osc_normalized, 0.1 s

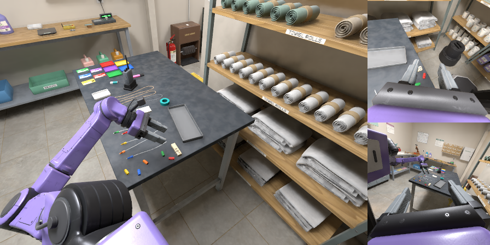R 442 -115 326, -15 99 -7, 90 16 39, 94. L 356 469 160, 61 -57 -56, -68 -73 0, 50. Camera 105 62 657, 49 55 -68, 75 -66 0

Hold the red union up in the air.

[0.000, 0.000, -0.025, 0.000, 0.000, 0.000, -1.00, 0.000, 0.000, -0.032, 0.000, 0.000, 0.000, -0.05]
